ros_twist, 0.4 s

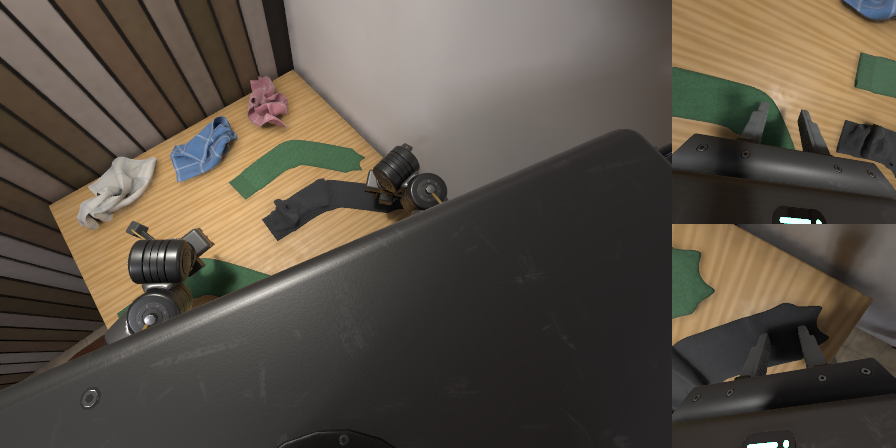R 397 -302 843, 18 -13 -97, -60 -80 0, 40. L 419 194 917, 42 4 -91, 29 -95 9, 42. Base. Head -24 68. Camera 102 -23 1573, 34 -15 -93, -41 -91 0

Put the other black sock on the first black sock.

right_twist: {linear: {x: 0.003, y: -0.002, z: -0.012}, angular: {x: 0.00, y: 0.00, z: 0.00}}
right_gripper: {position: 0.040}
left_twist: {linear: {x: 0.000, y: 0.000, z: 0.000}, angular: {x: 0.00, y: 0.00, z: 0.00}}
left_gripper: {position: 0.042}
cmd_vel: {linear: {x: 0.000, y: 0.000}, angular: {z: 0.000}}
head: {pan: 0.00, tilt: 0.00}
